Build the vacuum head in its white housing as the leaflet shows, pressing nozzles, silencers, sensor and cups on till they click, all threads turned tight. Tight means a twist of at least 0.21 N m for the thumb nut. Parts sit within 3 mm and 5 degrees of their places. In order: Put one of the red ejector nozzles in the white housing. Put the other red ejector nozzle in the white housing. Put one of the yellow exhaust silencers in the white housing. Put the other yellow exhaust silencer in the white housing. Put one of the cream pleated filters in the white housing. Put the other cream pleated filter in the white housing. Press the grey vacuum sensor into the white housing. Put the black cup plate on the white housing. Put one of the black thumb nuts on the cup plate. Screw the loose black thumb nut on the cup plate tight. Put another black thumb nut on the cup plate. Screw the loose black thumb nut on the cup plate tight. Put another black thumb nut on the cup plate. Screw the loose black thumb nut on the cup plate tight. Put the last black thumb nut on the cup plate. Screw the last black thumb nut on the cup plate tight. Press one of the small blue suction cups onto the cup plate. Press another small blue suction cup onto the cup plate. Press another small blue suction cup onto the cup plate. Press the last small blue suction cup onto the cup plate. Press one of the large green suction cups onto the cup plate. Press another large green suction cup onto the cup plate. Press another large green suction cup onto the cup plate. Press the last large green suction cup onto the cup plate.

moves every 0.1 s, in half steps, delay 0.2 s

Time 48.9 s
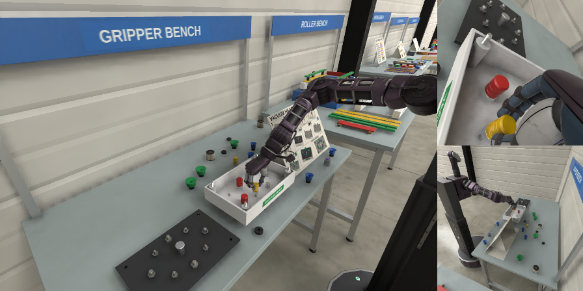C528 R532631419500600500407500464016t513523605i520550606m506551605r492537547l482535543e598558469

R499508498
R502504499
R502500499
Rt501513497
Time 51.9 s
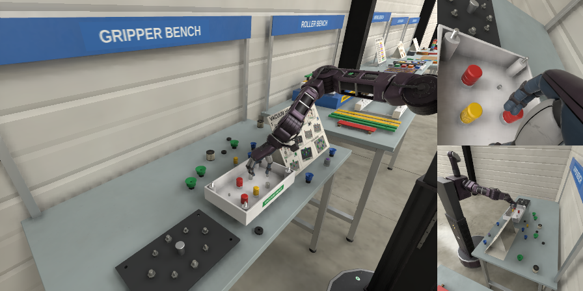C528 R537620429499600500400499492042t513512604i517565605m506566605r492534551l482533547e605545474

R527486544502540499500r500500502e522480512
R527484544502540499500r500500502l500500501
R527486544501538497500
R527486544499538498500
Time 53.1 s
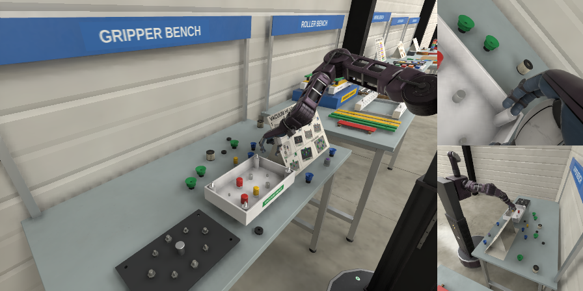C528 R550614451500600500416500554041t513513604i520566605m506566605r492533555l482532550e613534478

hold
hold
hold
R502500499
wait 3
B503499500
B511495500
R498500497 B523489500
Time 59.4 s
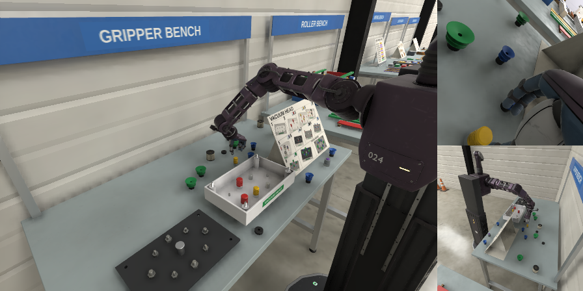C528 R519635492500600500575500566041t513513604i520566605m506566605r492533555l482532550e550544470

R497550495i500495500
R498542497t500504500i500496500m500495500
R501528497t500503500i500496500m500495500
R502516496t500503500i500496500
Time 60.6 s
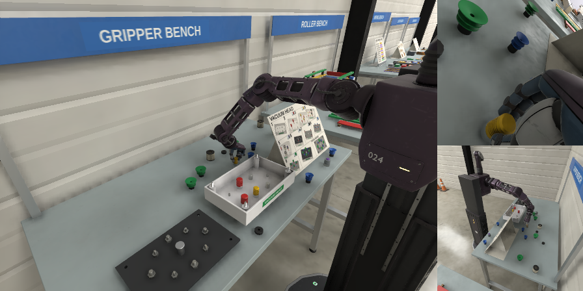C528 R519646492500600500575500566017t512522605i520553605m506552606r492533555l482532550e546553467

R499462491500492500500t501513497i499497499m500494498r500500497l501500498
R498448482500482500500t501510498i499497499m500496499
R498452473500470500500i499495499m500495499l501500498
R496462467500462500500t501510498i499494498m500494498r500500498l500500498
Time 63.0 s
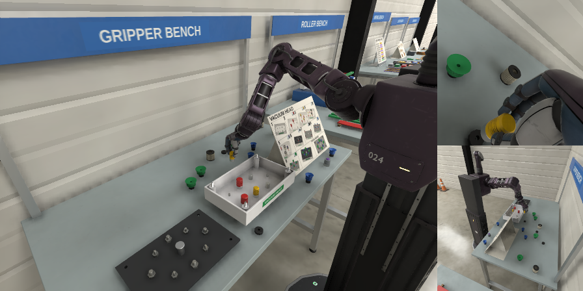C528 R512619459500600500441500581015t513524605i520552605m505551605r491535548l482535543e561526472

R495490465500460500500
R497492464500460500500
R499494463500460500500
R499496463500460500500
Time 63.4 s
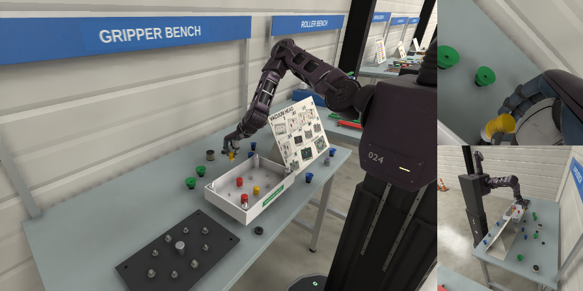C528 R511616453500600501423500563015t513524605i520552605m505551605r491535548l482535543e562524472

R499498463498460501500
R498500462497460499500
R498502462500460500500
R497502464500460500500
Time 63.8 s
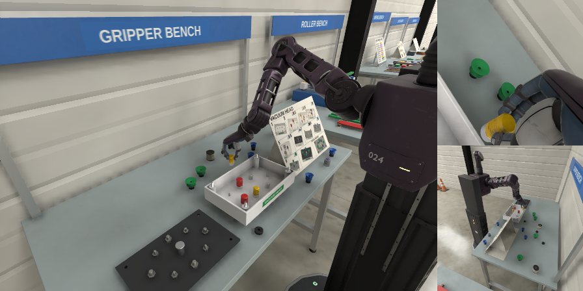C528 R511616445500600500408499538015t513524605i520552605m505551605r491535548l482535543e563523472

R497504464500460500500e502506503
R497506464500460500500e505516509
R497506464500460500500e505520509
R497506464500460500500e501518506
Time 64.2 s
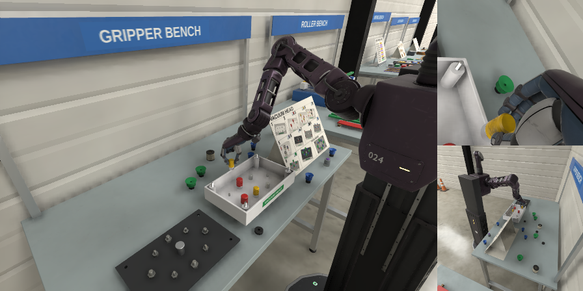C528 R510616438500600500401500510015t513524605i520552605m505551605r491535548l482535543e562523472

R497508464500460500500e498518504
R497510464498460501500e495518503
R497510464497460499500e491518501
R495508465500460500500e492520502
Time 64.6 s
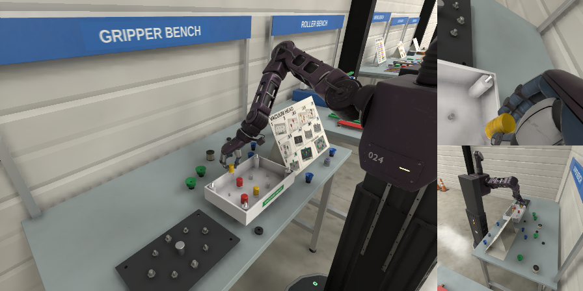C528 R509618431500600501402500481015t513524605i520552605m505551605r491535548l482535543e563527473

R494508464500460500500e488522500
R496508467500464500500e484514496
R497506472500470500500e482508494
R498504482500480500500
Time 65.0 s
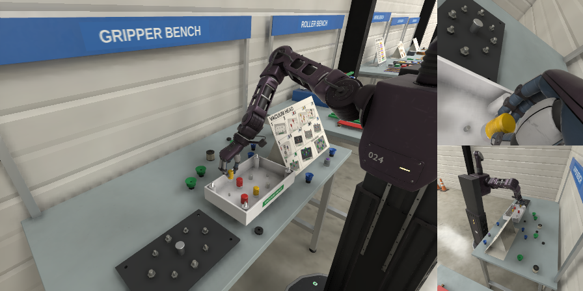C528 R508620424500600500411500454015t513524605i520552605m505551605r491535548l482535543e561531473

hold
hold
R501498497
R501500497500500500500
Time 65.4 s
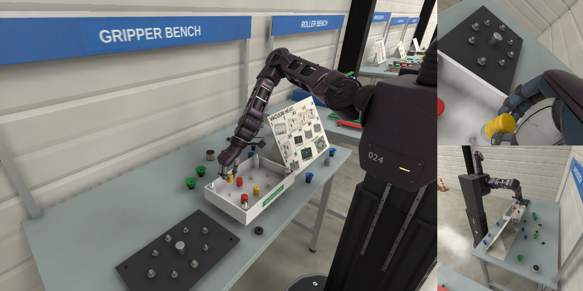C528 R508621421500600500420500441015t513524605i520552605m505551605r491535548l482535543e558532472

R501504497t500512496r500501499l500501500
R499522498
R495540499
R495546499
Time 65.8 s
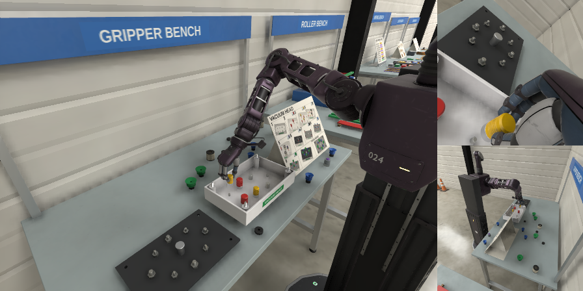C528 R508623420500600500420500441015t513524604i520552605m505551605r491536547l482535543e557534472

R499542498
R501530497e497528502
R501518497e498520501
R502512499e501516502
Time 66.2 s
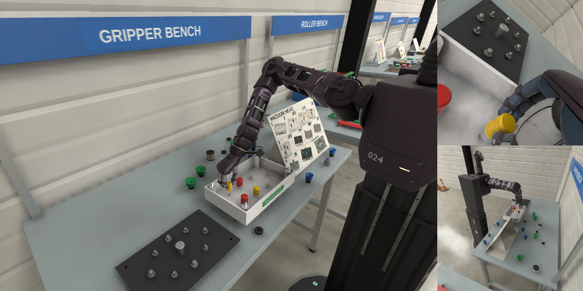C528 R507631421500600500420500441015t513524604i520552605m505551605r491536547l482535543e555539472

R502512499
hold
R501502497
hold
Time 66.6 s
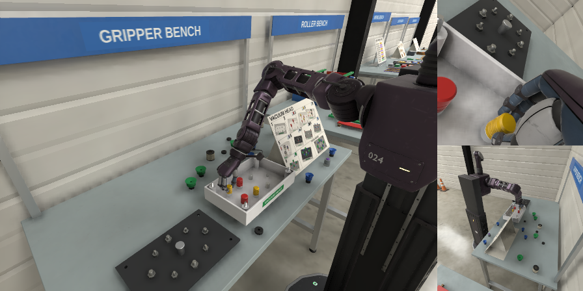C528 R507634421500600500420500441015t513524604i520552605m505551605r491536547l482535543e555543472

hold
R502508499t501520494i499491497m499491496r500500501l500499500
R502516499t503529488i498486494m499486493
R501520497t503530487i498485494m499485493
R501524497t504531486r500500499
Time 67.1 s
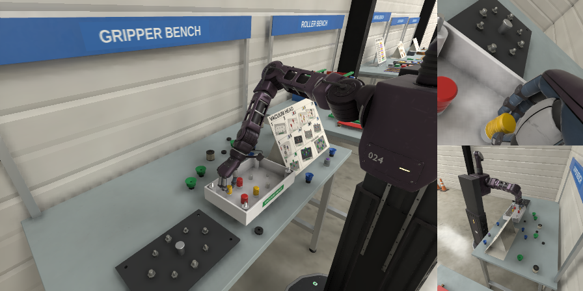C528 R507634421500600500420500441015t513524604i520552605m505551605r491536547l482535543e555544472

R499524498
hold
R498508497
R498498497
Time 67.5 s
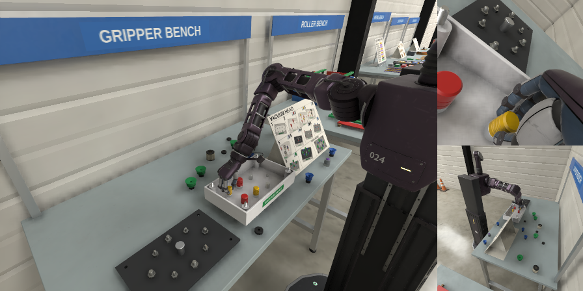C528 R507636421499600499420499441012t512526604i522551605m503550605r492536547l481535543e554546472

R498492497
R498488497
R498488497
hold
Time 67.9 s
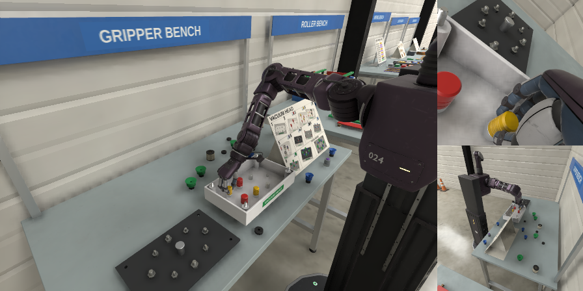C528 R507635421500600500420500441012t512526604i522551605m503550605r492536547l481535543e555545473

hold
Rt503523491i496489496m501489494
R498488497t501508498i498496499m501496498
R499464498t500499500i500501500m500501500e520486509
R500440504501506502500t500497500i501503500m499503500
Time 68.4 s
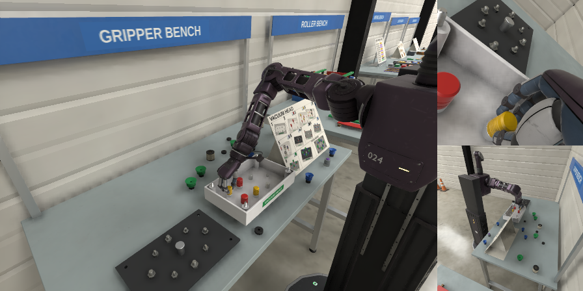C528 R507635421500600500420500441013t512525604i522552605m503550605r492536547l481535543e555545473

R504438521500518500500t500496499i501505499m499506500
R504452542500530500500t500485500i500516500m500518500r500500503l500500502
R495472553500536500500t500479500i500523500m501525500r500499503l500499503
R489486556500540500500i498519500m502521500r500498506l501499505
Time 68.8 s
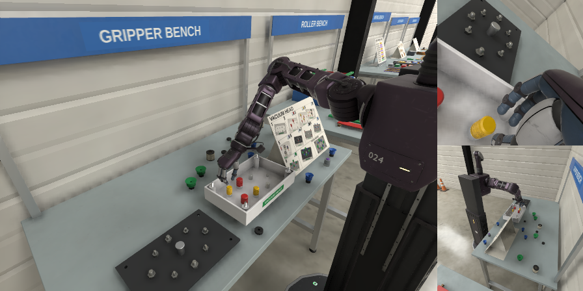C528 R507625424500600500415500447021t512521604i523556605m503553605r492536547l481535543e561540475

R487496555500540500500r500500504
R487498555500540500500t500496500i498503500r500500503
R484500554500538500500m501501500r500500502l500500501
R483500557502540499500r500499502l500500501
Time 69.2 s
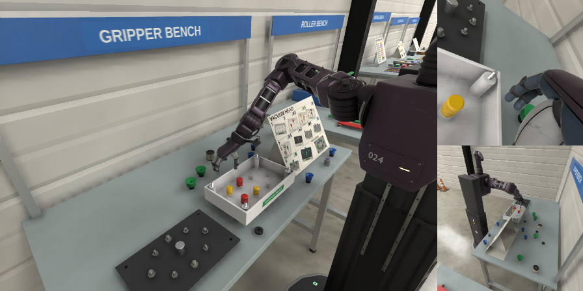C528 R505622436500600499404500473062t512502604i521577605m505577605r492534553l482533548e568538477

R485502556502540499500r500500502l500500501
R484502554501540502500r500500501l500500501
R484504554501538502500r500500501
R486506553500538500500l500500501
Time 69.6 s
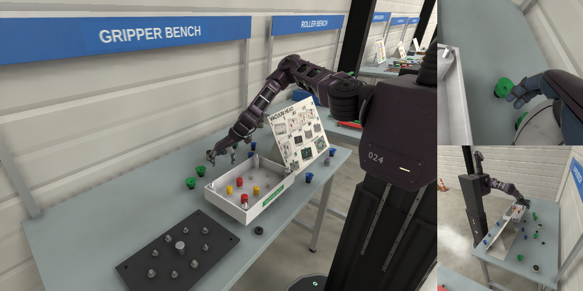C528 R502622448500600500400500502063t512501604i520577605m505577605r492534555l482533549e571538478

R486508553502540499500
R483508553502540499500l501499501
R484510554503540501500e490516499
R486510553501540502500e493516500
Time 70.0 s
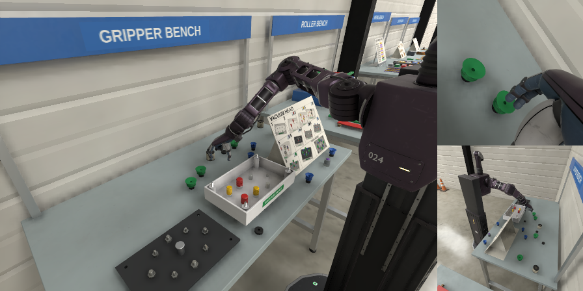C528 R499624460500600500404500530063t512501604i520577605m505577605r492534556l482533550e571540478

R486510553501540502500
R486510553502538499500
R484510554502538499500
R484510554500540500500
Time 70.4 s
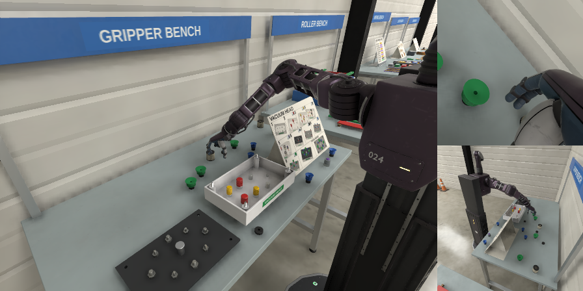C528 R495626473500600500419500558063t512501604i520577605m505577605r492534556l482532550e567543477

R487512555500540500500
R487512555503540501500
R487512555503540501500
R487512555502540499500
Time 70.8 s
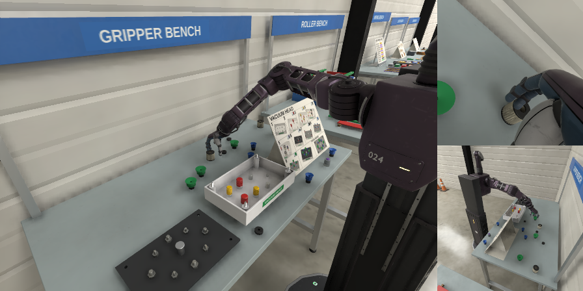C528 R493629483500600499436501577063t512501604i520577605m505577605r492534556l482532550e563544476

R486512553500538500500
R484512554501540502500
R485512556503540501500
R487512552502538499500
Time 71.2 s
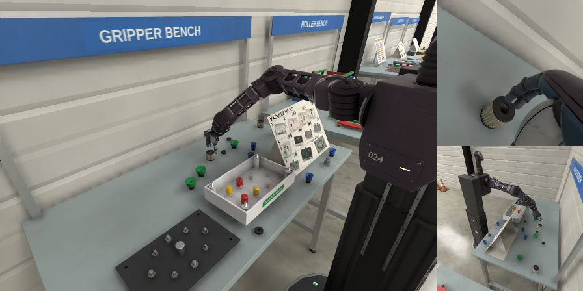C528 R490632495500600499460501592063t512501604i520577605m505577605r492534556l482532550e556547473

R489510544502532499500
R492506533502524499500
R494502518501514502500
R499500505
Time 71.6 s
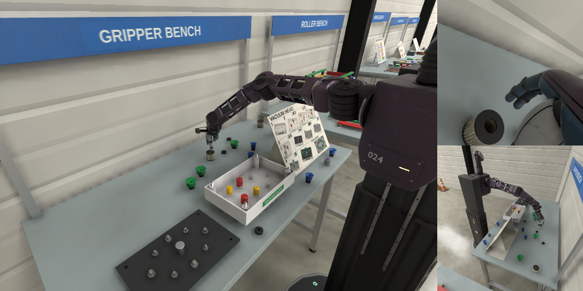C528 R487634506500600500484500599063t512501604i520577605m505577605r492534556l482532550e546551467

hold
R503498498502500499500
hold
hold
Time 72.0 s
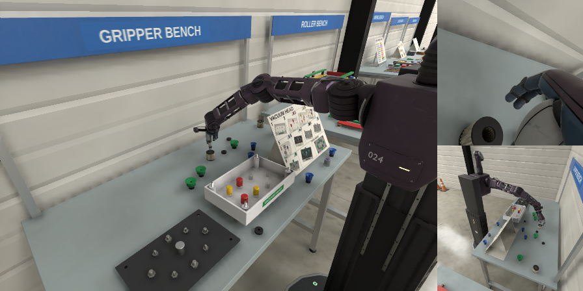C528 R486635508500600500489500599063t512501604i520577605m505577605r492534556l482532550e544553465

R502520496t500506500i500495500m500495500
R504540495
R504548495t500506500m500495500
R503542498t500505500i500495500m500495500
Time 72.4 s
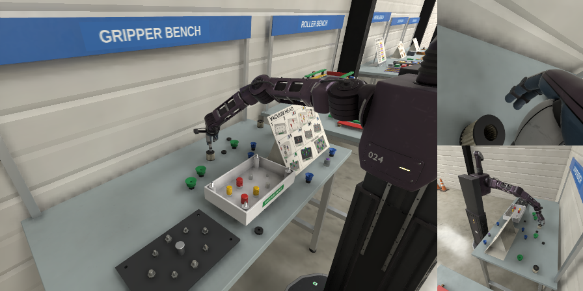C528 R487638507500600500489500599059t512504604i520575605m505575605r492534556l482532550e543554465

R503528498t500505500i500495500m500495500
R502514496t500505500i500495500m500495500
R502504496t500505500i500495500m500495500
Rt500504500i500495500m500495500
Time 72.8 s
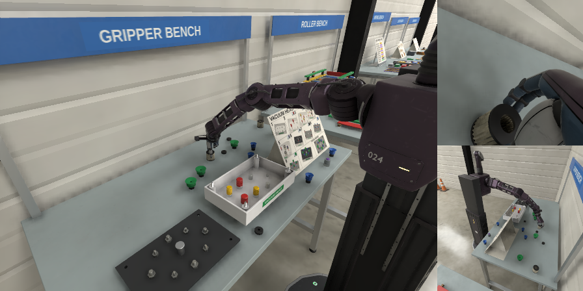C528 R487646507500600500488500599046t512510604i520569605m505569605r492534556l482532550e539559460

Rt500504500i500495500m500495500
Rt500499500i499500500m500495500
Rt501504500i499498500m500499500
Rt501510499i499496499m500497499r500500498l500500498
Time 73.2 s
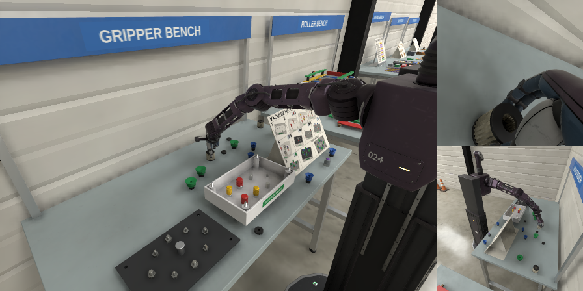C528 R487646507500600500489500599040t512512604i520565606m505564606r492534556l482532550e538560460

Rt501515498i500493499m500496498
Rt501511498i500495499r500500497l501500498
Rt501512498i500493499m500494498l501500498
Rm500494499r500500498
Ri499493499r500500498l500500498
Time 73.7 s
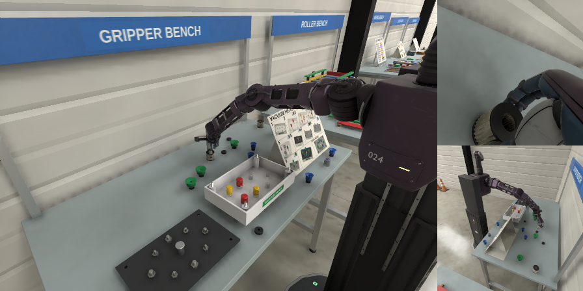C528 R487646507500600500489500599038t513514604i520564605m505564605r492534553l483532548e538560460

R504496495r500500498l500500498
Rt501512498r500500498
Rt501513498r500500498l500500498
Ri499492499r500500498
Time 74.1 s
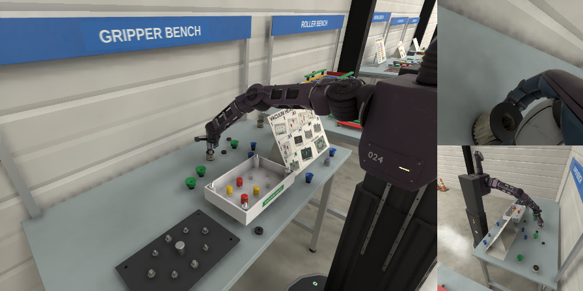C528 R487646507500600500488500599037t513514604i520564605m505563605r492534551l483533546e539560460

Rm500494498r500501498l500501499
Rt501514498l500501499
R504484495500498500500m500493498
R509458488500492500500t501515498r499501499l500501499
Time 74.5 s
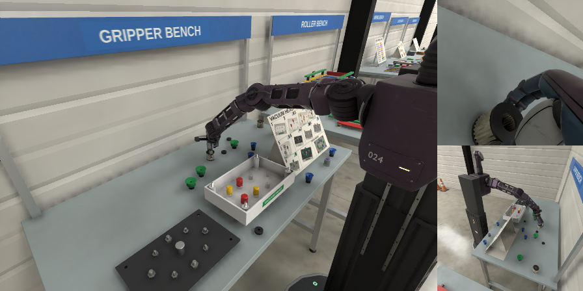C528 R487646507500600500489500599037t513514604i520564605m505563605r492534549l482533544e539560460

R518442475500482500500
R527444460500470500500t501516497
R533452450498464501500i499492498r500501499l500501499e580464547
R532460445498460501500e578474544
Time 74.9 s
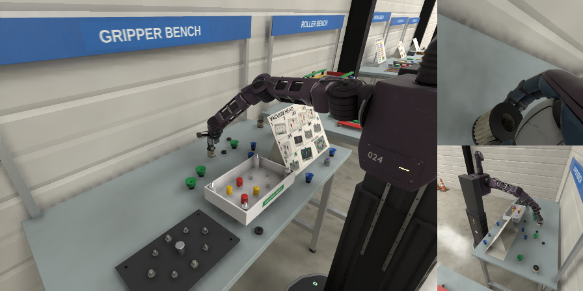C528 R489638504500600501480499598037t513514605i520564605m505563605r491535548l482534543e545553466

R534466444498458501500
R535468446499458498500
R535468446499458498500
R535470446499458498500
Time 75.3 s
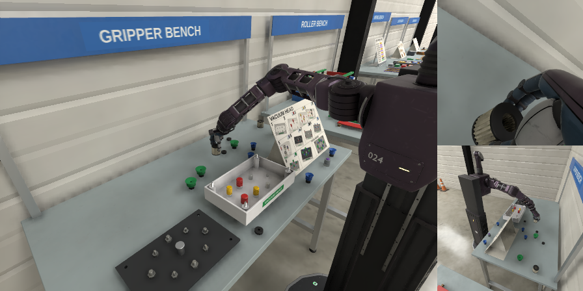C528 R496630494499600501453499588037t512514604i520564605m505563605r491536547l482535542e561546475

R537472445500458500500
R536474448500460500500e553480510
R536474448499460498500e552482508
R537478449499458498500
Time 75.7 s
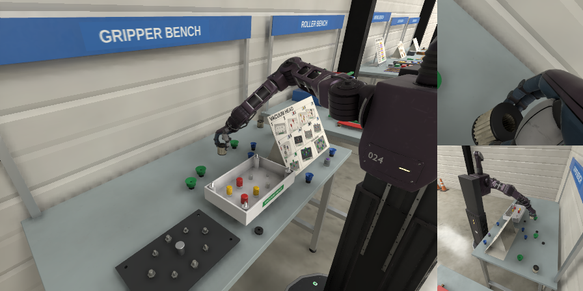C528 R504623482499600501427499568037t512514604i520564605m505563605r492536547l482535542e576540479

R537480449497458499500
R535480450499460498500
R535482450499460498500
R537484449500460500500
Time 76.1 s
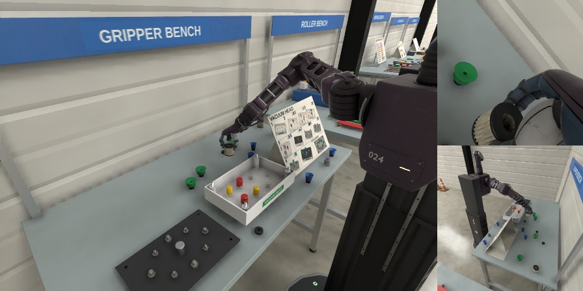C528 R511619473500600500412499547037t512514604i520564605m505563605r492536547l482535542e583536480

R537486449498460501500
R537490449499460498500
R537492449499458498500
R537494449499458498500e523486495
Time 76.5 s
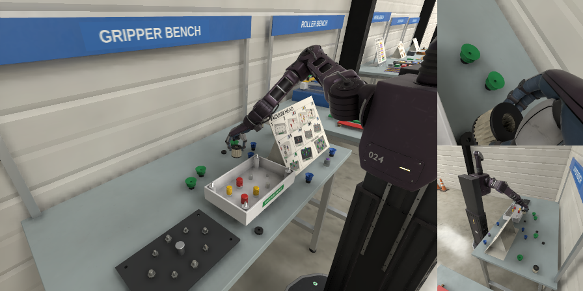C528 R518616463499600500402499520037t512514604i520564605m505563605r492536547l482535542e590531479

R538496451499460498500e529494498
R538496451500460500500e524494497
R533496454500464500500e511488495
R527498460499470498500e505488497
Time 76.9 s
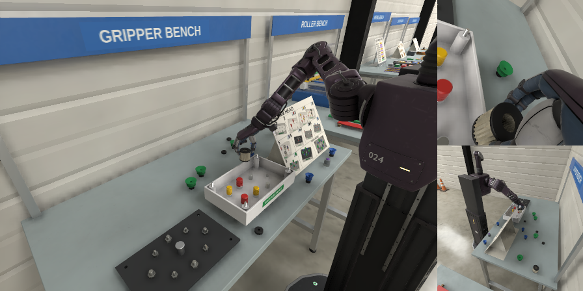C528 R527614452500600501401500487037t512514604i520564605m505563605r492536547l482535542e596527478

R517498473499480498500
R508500486498490501500
R501500495
R499500498500500500500
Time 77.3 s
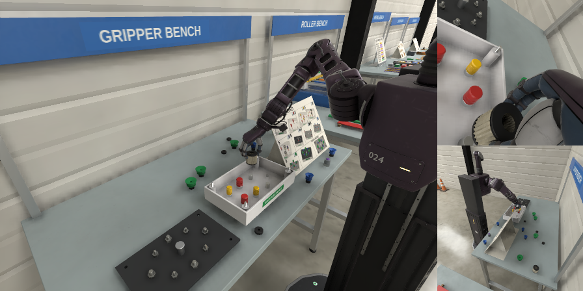C528 R531614446500600500404500472037t512514604i520564605m505563605r492536547l482535542e597526477

hold
R499504498
R499528498
R500552500
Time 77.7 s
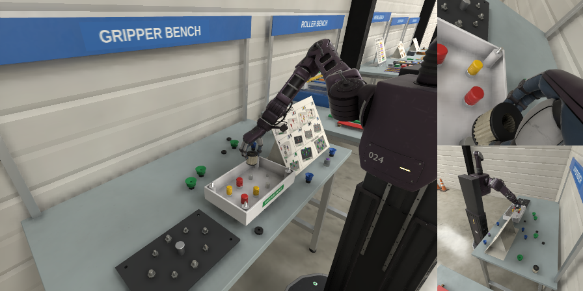C528 R531614446500600500404500471037t512514604i520564605m505563605r492536547l482535542e597526477

R500562500e503574512
R499558498e504566510
R500540496e503546505
R501522497
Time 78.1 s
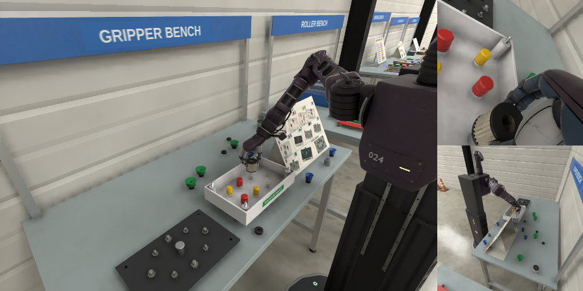C528 R531625447499600500404499471037t512514604i520564605m505563605r492536547l482535542e597536479

R501514497
R499512498
hold
hold
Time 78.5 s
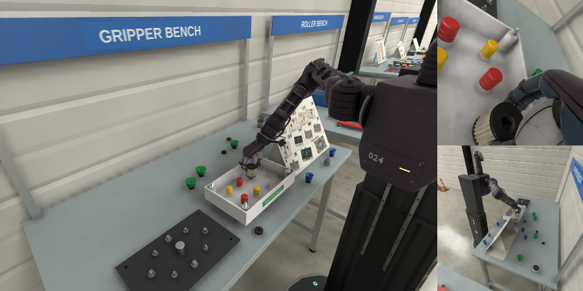C528 R531630447500600500404500471037t512514604i520564605m505563605r492536547l482535542e598543480

hold
hold
hold
R498500497
